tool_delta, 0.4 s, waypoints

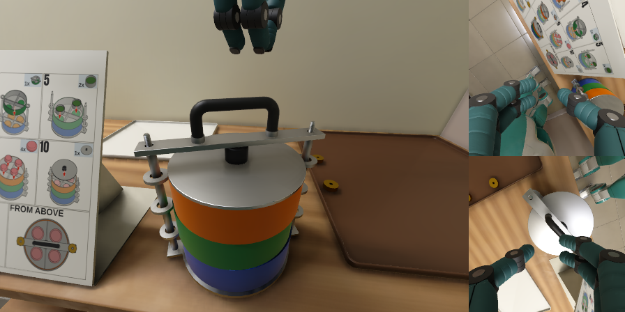R 23 -12 212, 0 100 0, -47 0 -88, 30, tips 0 -24 145, 12 23 147, -12 23 147. L -258 -74 140, 0 100 0, 64 0 77, 25, tips 0 22 146, 12 -21 147, -12 -21 146. Base. Head -1 30. Camera 261, 0 50 87, 100 0 0

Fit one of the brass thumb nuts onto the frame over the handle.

R517438519499500558503t500499500i500501500m500501500 L500500500500500500501t500499500i500500500m500500500
